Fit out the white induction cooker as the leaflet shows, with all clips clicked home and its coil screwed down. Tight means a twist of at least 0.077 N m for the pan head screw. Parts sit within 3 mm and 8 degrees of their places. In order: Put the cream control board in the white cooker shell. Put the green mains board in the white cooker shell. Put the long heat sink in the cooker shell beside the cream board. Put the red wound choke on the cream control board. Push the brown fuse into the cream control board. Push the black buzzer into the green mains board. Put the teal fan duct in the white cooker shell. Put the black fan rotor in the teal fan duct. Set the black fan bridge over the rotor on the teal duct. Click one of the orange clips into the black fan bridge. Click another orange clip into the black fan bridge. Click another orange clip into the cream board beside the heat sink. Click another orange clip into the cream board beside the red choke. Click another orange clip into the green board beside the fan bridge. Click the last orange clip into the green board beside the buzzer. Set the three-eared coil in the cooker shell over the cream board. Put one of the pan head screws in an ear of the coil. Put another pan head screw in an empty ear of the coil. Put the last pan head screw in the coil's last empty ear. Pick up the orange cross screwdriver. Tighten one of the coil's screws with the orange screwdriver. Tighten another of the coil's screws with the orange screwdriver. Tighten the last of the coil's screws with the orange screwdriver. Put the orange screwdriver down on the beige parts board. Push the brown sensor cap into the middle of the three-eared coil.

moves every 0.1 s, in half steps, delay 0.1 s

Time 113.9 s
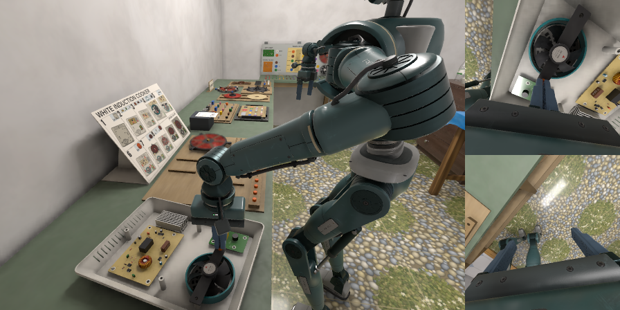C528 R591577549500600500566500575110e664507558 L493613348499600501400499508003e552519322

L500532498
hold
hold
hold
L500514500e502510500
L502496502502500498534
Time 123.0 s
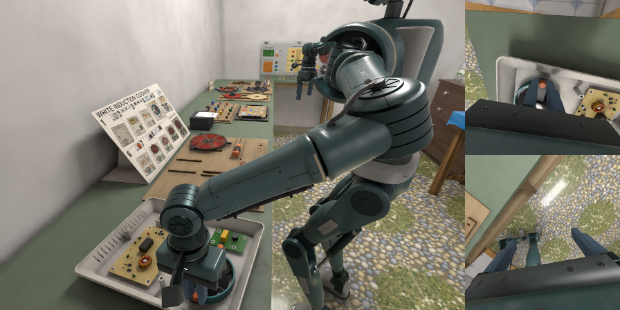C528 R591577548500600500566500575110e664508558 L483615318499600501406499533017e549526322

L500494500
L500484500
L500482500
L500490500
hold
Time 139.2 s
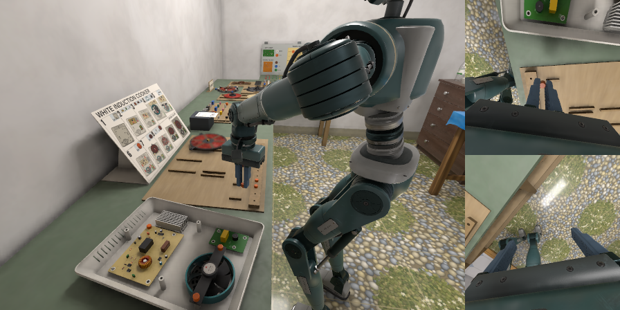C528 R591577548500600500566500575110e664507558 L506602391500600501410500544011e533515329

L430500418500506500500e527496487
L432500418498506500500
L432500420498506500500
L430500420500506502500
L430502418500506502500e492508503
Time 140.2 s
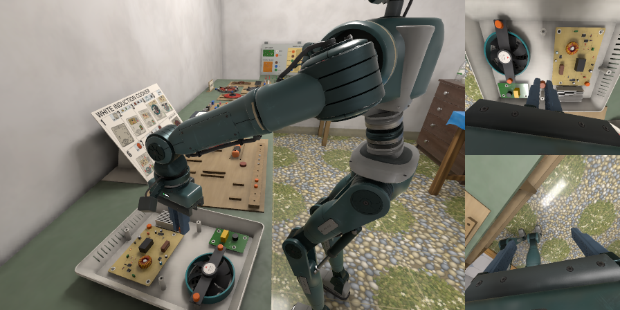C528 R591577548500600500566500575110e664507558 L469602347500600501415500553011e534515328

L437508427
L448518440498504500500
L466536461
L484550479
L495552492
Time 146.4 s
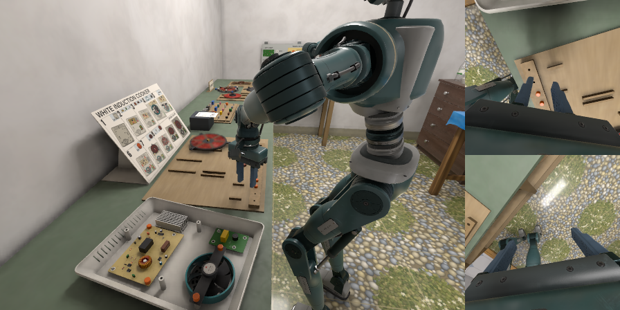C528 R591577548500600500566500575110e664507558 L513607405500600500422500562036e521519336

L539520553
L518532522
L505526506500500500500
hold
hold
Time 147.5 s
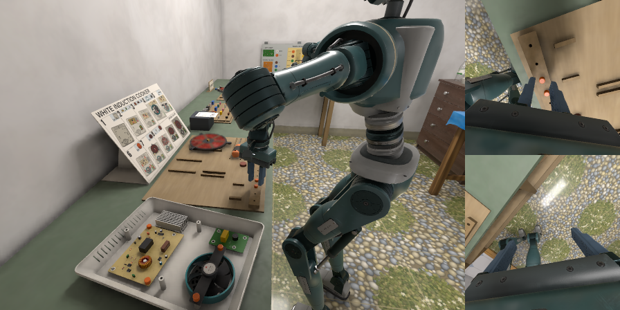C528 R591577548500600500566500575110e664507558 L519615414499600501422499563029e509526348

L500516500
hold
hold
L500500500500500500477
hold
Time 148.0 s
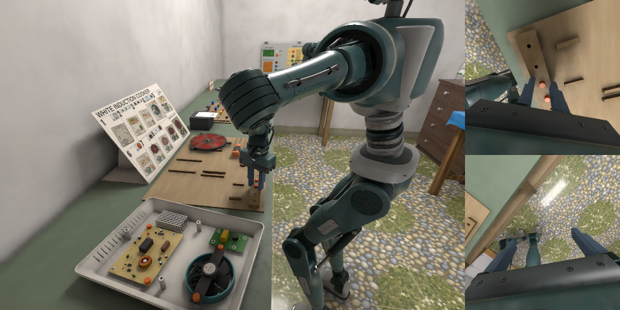C528 R591577548500600500566500575110e664507558 L520618414500600501422499563029e507527350

hold
hold
hold
hold
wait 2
L500482500
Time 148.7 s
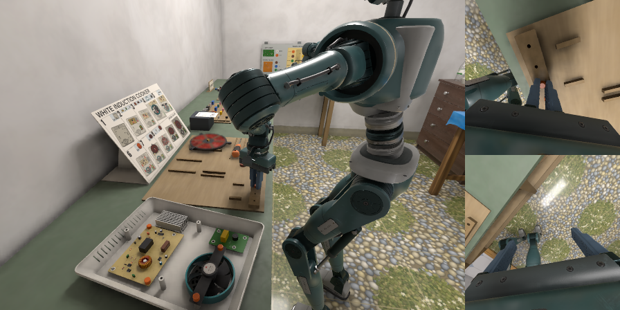C528 R591577548500600500566500575110e664507558 L520618414500600501422499563011e507527350

L500462500
L500440498
L495430492
L479440464500504498500
L462460433500506498500
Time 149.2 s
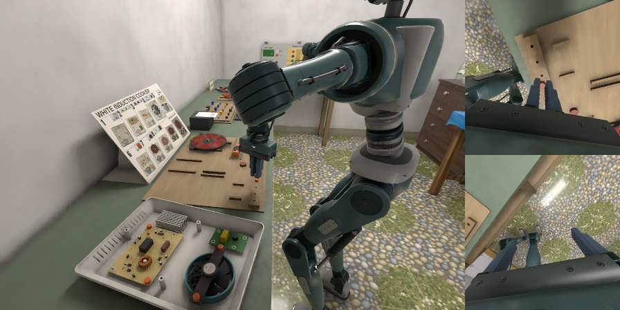C528 R591577548500600500566500575110e664507558 L519605413500600501423499563011e511523345

L452480412500508500500
L447494406500508502500
L447500404498508500500e576480455
L445500405498508500500
L445502405500510500500
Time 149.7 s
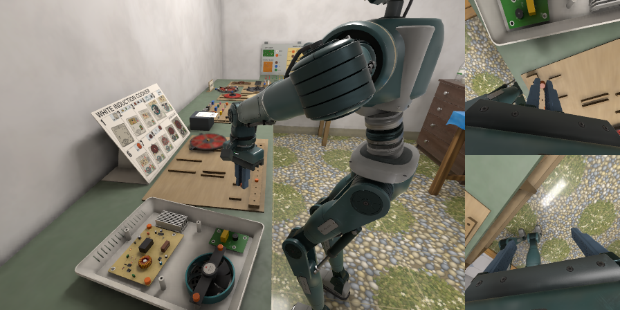C528 R591577548500600500566500575110e664507558 L506602390500600501427499568011e532515329

L447502406500510500500
L447500406500510500500e537494487
L447500408500508502500e531500489
L454506414498508502500
L461516427498508500500
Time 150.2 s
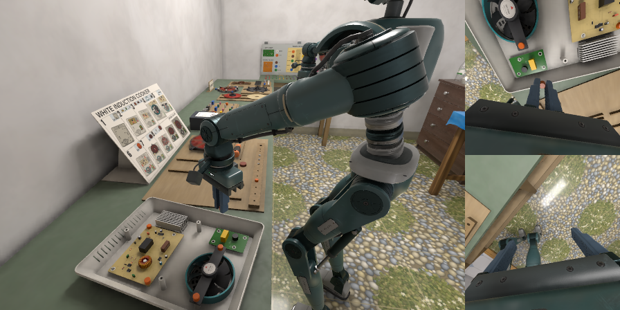C528 R591577548500600500566500575110e664507558 L492602365499600502432498574011e544513324

L474536456
L488552481
L497552494
L500544500
L500526502
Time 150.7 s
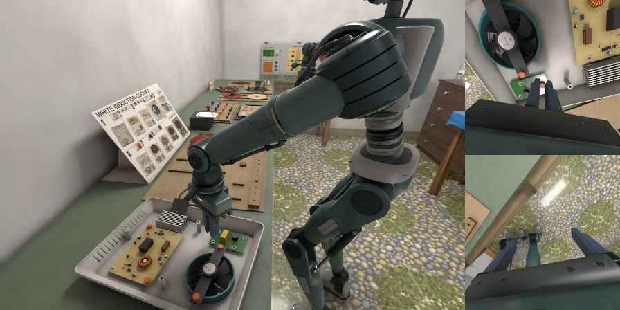C528 R591577548500600500566500575110e664507558 L487612357500600501435499576011e540513326

L500510500e498508500
hold
hold
L500510500
L500518502500500502500
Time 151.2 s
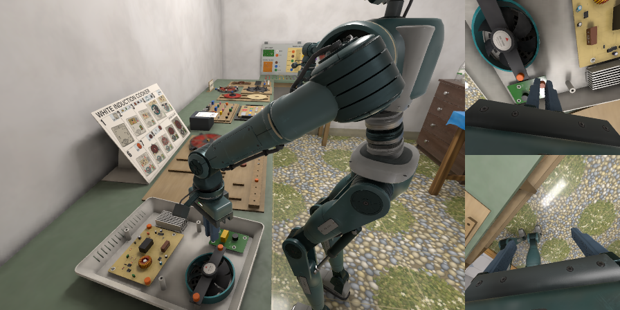C528 R591577548500600500566500575110e664507558 L487615357500600501435499576011e538515326

L500522500
L500518500
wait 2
L500502500
hold
L500502500500500500510
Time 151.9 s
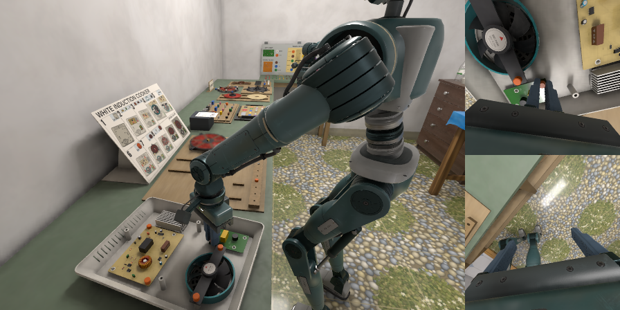C528 R591577548500600500566500575110e664507558 L487619357499600501435498576011e536515327

L500502500500500500506
hold
hold
L500498500
L500488500
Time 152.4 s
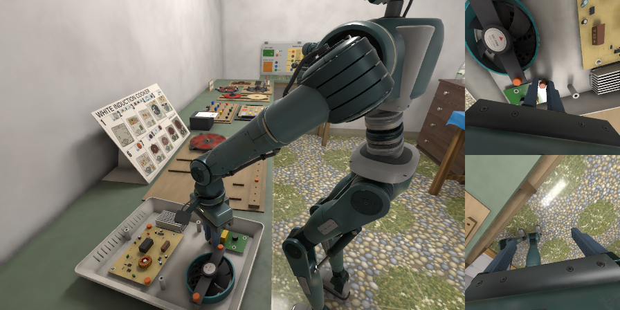C528 R591577548500600500566500575110e664507558 L487619357499600501435498576017e536515327

L500480500
L502484500
hold
L500500500
L498500500500500500489
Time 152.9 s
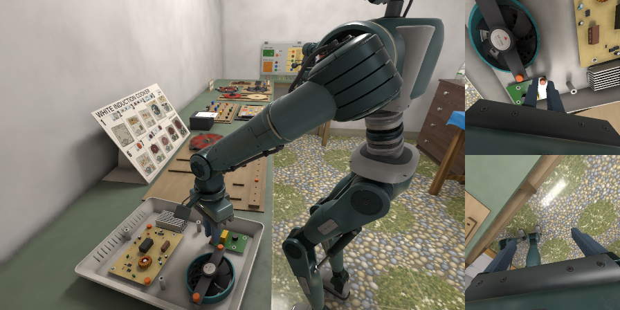C528 R591577548500600500566500575110e664507558 L487616357499600501435498576017e538514326

hold
L500500500
hold
L500502500
L500510500
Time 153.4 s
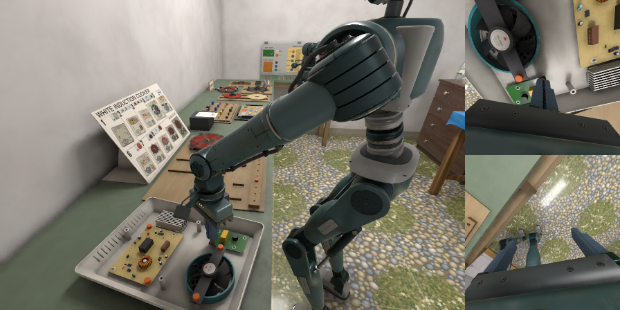C528 R591577548500600500566500575110e664507558 L487616357499600501435498576002e538514326

L500518500
L500522500
L500528500
L500530500
hold
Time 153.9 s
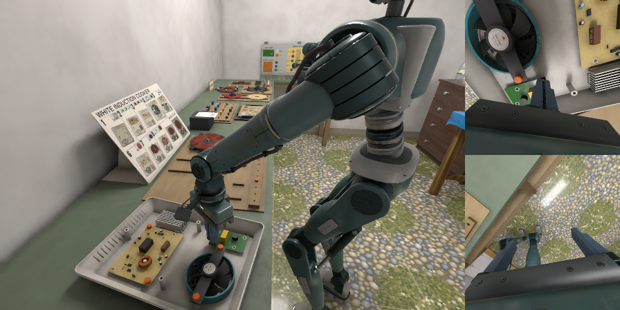C528 R592577549500600500566500575110e664507558 L487617357498600501435498576002e536515327

hold
L500512500
L500492502502502498535e515502493
L505460508
L512432519
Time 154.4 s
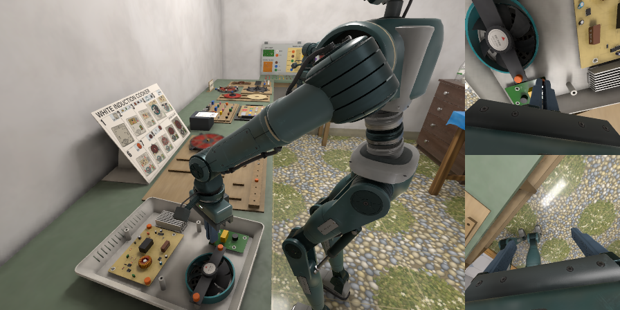C528 R591577548501600500566500575110e664507558 L487616357499600501435499576008e537515327

L527444552
L540474583498502500500
L549494598498504500500e475506510
L551500600500504500500e467514513
L551500600502504500500e457516518
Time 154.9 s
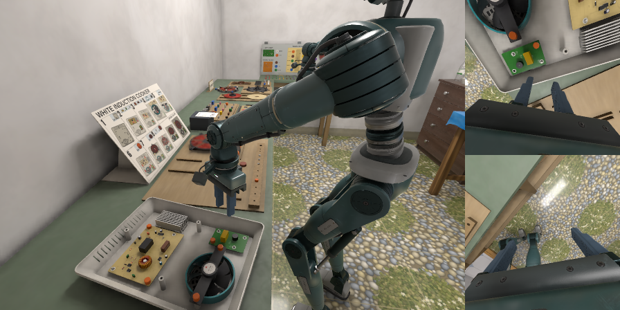C528 R591577548501600500566500575110e664507558 L496607375499600500437499577037e539513326

L552500602502504500500e444520529
L552500602500504498500
L552500602
L551500600500502500500
L551502600500504500500
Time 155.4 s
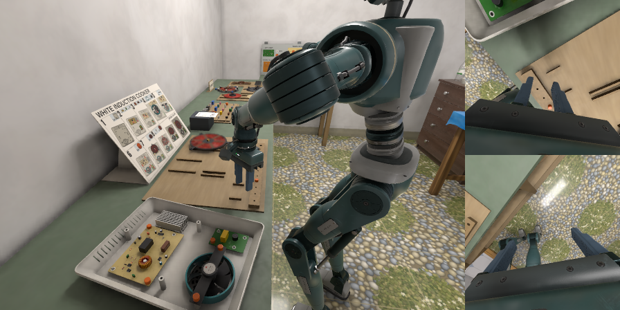C528 R591577548500600500566500575110e664507558 L510607402500600500439499579037e524518334

L549502598
L547504592502502500500e424528587
L532518561502502500500
L515532529
L505526506
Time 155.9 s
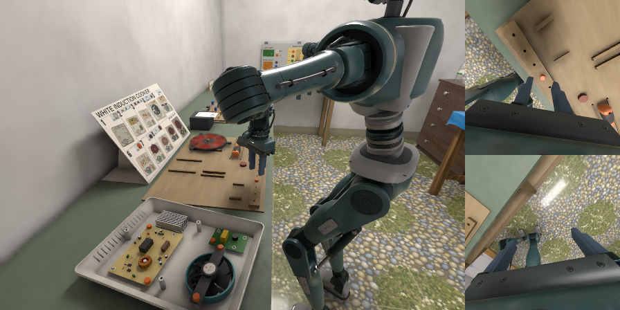C528 R591577549500600500566500575110e664507558 L521609423499600500441499581037e504526355

L500510500
hold
hold
L500516500500500500492
L500530500
L500534498
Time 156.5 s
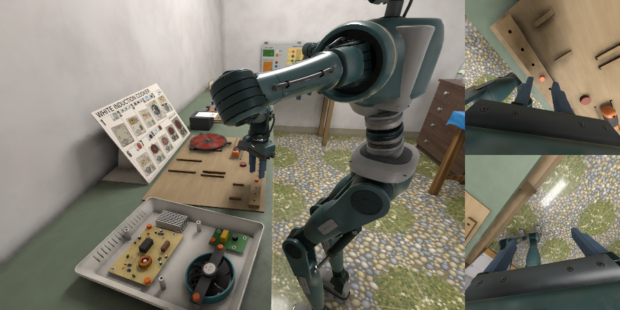C528 R591577548500600500566500575110e664507558 L521613423499600501441499581033e503528357

L500526500
L500514500
hold
hold
L500500500500500500478
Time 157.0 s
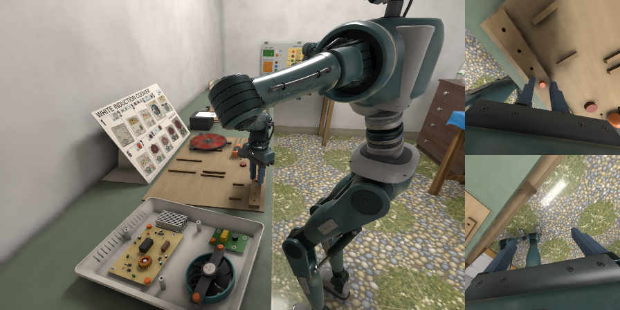C528 R591577548500600500566500575110e664507558 L521618423499600501441499581029e502530359

hold
hold
hold
hold
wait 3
L500484500
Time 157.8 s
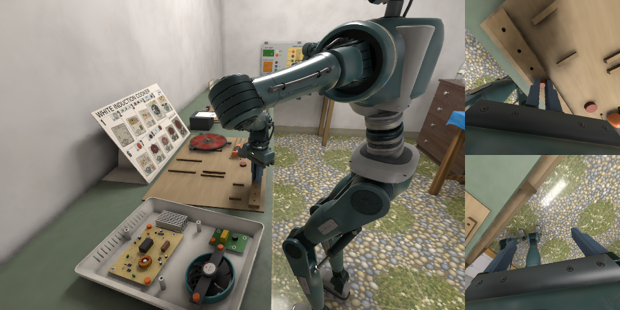C528 R591577548500600500566500575110e664507558 L521618423499600501441499581012e502530359

L500464500
L500440498
L497428492
L483438465500504500500
L468458433500506498500
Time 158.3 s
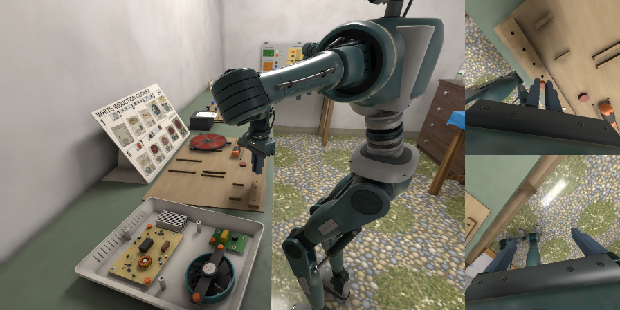C528 R591577548500600500566500575110e664507558 L521607423499600501441499581012e504526354

L465480407498508498500
L473494398498508500500
L478502394500508502500e606472424
L482500391500508500500e612470431
L482500393500508500500e606470448
